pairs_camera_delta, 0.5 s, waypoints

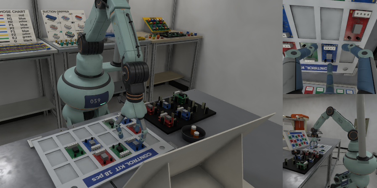R -32 156 879, -5 92 40, 98 -3 19, 73, tips 0 -45 147, 38 22 146, -39 22 147. Base. Camera 528, 5 -91 -40

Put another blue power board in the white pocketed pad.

position x=+68 y=-69 z=+47 rotation rx=+0.3 ry=+0.9 rz=+0.2 thumb thumb_x=+0 thumb_y=+0 thumb_z=+0 index index_x=+0 index_y=+0 index_z=+0 middle middle_x=+0 middle_y=+0 middle_z=+0 | base forward=+0 left=+0 turn_left=+0.0
